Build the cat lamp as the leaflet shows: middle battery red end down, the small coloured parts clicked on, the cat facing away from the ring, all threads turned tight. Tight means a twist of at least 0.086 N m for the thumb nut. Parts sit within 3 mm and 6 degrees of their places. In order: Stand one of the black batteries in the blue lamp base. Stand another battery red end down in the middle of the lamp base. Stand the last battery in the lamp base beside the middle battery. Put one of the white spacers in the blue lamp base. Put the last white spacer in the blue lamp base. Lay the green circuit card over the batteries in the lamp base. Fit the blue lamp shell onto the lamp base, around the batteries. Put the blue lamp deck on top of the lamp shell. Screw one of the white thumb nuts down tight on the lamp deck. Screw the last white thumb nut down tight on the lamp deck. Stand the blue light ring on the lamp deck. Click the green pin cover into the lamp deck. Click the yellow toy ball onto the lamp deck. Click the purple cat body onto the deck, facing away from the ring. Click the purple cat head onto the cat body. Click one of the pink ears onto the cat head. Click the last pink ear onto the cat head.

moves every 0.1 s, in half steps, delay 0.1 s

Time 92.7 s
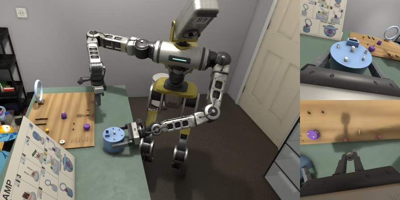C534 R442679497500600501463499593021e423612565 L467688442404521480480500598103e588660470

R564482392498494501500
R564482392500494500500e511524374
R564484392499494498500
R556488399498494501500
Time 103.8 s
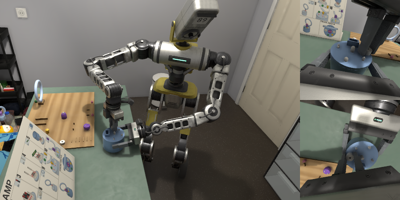C534 R468680451499600500550501414022e433630514 L468688442404521480480500598103e588660469

R500498500498612501500
R500498500497614499500
R500498500497610499500
R500498500500592500500
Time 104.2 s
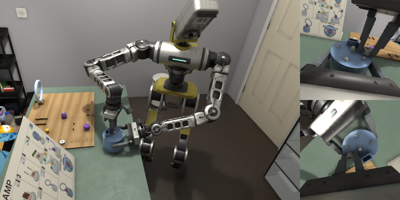C534 R468680451499600500467499405022e433632514 L467688442404521480480500598103e588660469

R500498500500568500510
R500498500500538500506
hold
R500502500500502500500
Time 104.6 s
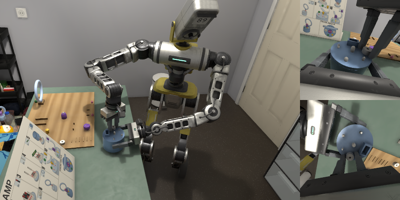C534 R468679451499600500431499427028e434633513 L468688442404521480480500598103e588660469

R500502500500492500500
R500500500500452500500
R500500500500408500500
R500500500500390500500
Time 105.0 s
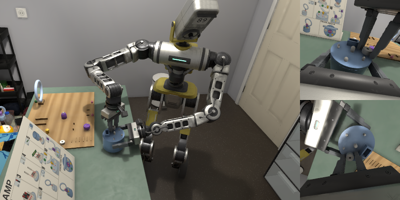C534 R468680451499600500451499413028e434633514 L468688442404521480480500598103e588660469

R500500500503388501500
R501500502503386501500e497488499
R500500500502386499500
R500500500500386500500
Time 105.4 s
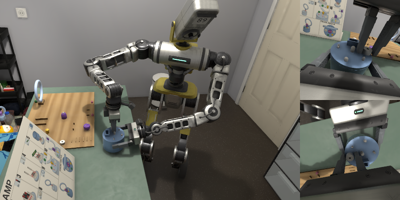C534 R468680451499600500535501406028e433631513 L468688442404521480480500598103e588660469

R500500500500386500500
R500500500500388500500
R500500500503388501500
R500500500503386501500
